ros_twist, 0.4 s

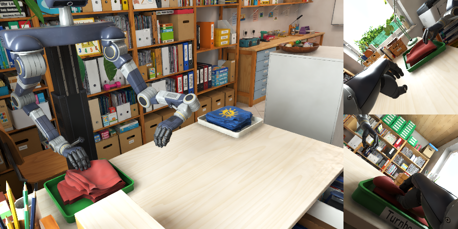R 312 -138 55, 76 6 -64, 64 5 77, 2, tips 16 41 123, 20 59 126, 4 57 126, -13 51 122, -28 51 109. L 529 134 143, -1 -38 -93, 3 93 -38, 27, tips 15 -26 124, 21 -67 125, 4 -68 125, -13 -68 122, -27 -70 109. Base. Camera 1348 -528 717, -69 62 -38, 68 73 -5

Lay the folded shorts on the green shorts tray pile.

right_twist: {linear: {x: -0.001, y: -0.006, z: -0.005}, angular: {x: 0.00, y: 0.01, z: -0.04}}
right_gripper: {position: 0.000}
right_thumb: {thumb_x: 0.000, thumb_y: 0.000, thumb_z: 0.000}
right_index: {index_x: 0.000, index_y: 0.000, index_z: 0.000}
right_middle: {middle_x: 0.000, middle_y: 0.000, middle_z: 0.000}
right_ring: {ring_x: -0.001, ring_y: -0.002, ring_z: 0.001}
right_little: {little_x: 0.000, little_y: 0.000, little_z: 0.000}
left_twist: {linear: {x: 0.000, y: 0.000, z: 0.000}, angular: {x: 0.00, y: 0.00, z: 0.00}}
left_gripper: {position: 0.026}
left_thumb: {thumb_x: 0.000, thumb_y: 0.000, thumb_z: 0.000}
left_index: {index_x: 0.000, index_y: 0.000, index_z: 0.000}
left_middle: {middle_x: 0.000, middle_y: 0.000, middle_z: 0.000}
left_ring: {ring_x: 0.000, ring_y: 0.000, ring_z: 0.000}
left_little: {little_x: 0.000, little_y: 0.000, little_z: 0.000}
cmd_vel: {linear: {x: 0.000, y: 0.000}, angular: {z: 0.000}}
